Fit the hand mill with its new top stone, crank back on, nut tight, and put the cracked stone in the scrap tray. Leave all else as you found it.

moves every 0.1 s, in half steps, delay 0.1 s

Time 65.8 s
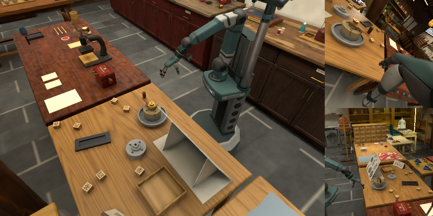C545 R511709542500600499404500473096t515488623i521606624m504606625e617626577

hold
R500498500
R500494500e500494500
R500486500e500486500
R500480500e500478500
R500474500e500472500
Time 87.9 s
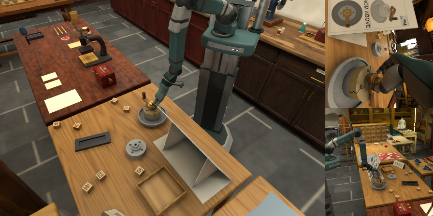C545 R484712468457589516464500407020t515522624i515571625m506543574e524576497

R452500543500514500500
R503502547t499506499i500501500
R557500518500496500500t500502500
R577498482500486500500
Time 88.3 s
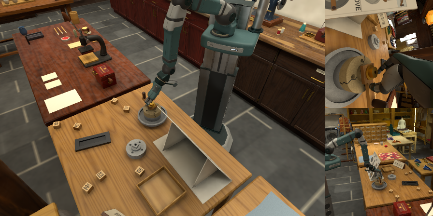C545 R478712476459589520457500410020t515523624i515571625m506543574e522576501

R548502457500486500500i501496500
R498500452500492500500i501490499
R445500479500504500500i500496500
R423500516500512500500i500499500
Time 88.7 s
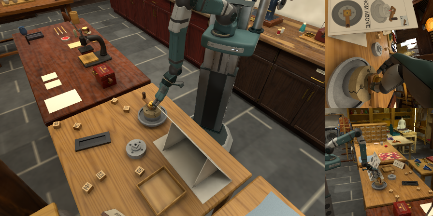C545 R484712468458589516464500407020t515522625i515570625m506543574e524576497

R453500541500514500500i500501500
R505502545t498506499
R556500519500496500500t500502500
R579498483499486501500
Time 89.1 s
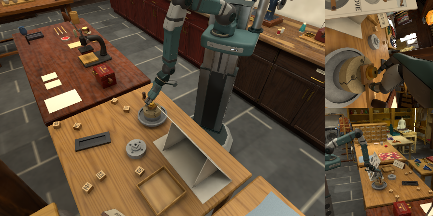C545 R478712476459589520457500410019t515523624i515571625m506543574e522576501

R548502457500486500500
R500500450500492500500i501490499
R450500478500502500500i500496500
R430500511500510500500i500499500
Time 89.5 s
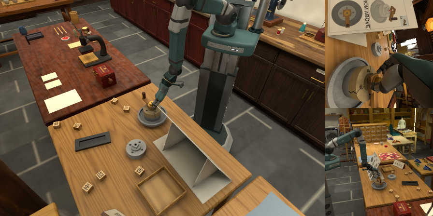C545 R484712468457589516464500407020t515522625i515570625m506543574e524576497

R441502516500510500500i500501500
R468502505t498506499
R490500502500502500500t499504499
hold
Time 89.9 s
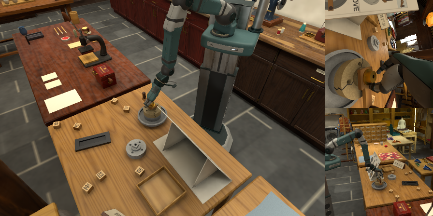C545 R474712471459589519459501409020t515523625i515571625m506543574e522577500

Rt500501500
Rt500499500
hold
R500500500
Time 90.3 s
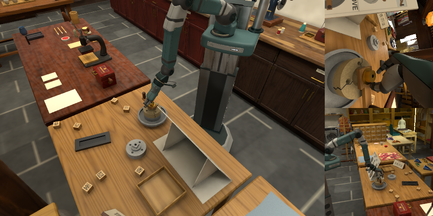C545 R474712471459589519458500409018t515524624i515571625m506544574e522577500

hold
hold
R514500524500504500500
R533500541
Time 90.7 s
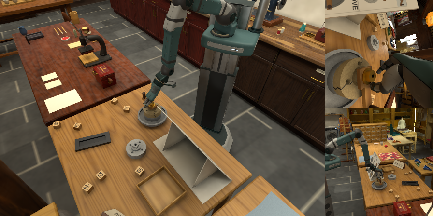C545 R474712471459589519458500409019t515523624i515571625m506544574e521577501

R562498519500496500500
R576500483500486500500
R549502456501486499500
R500500450500492500500i501490499
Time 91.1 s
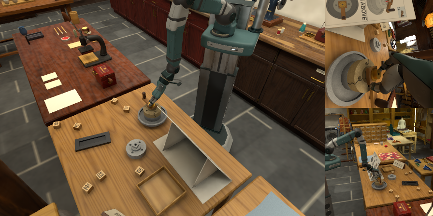C545 R486712473458589517462500407022t515523624i514576626m506543574e525575497

R445500479500504500500i500496500
R421502517500512500500i500499500
R452500540500514500500
R505502545t498506500
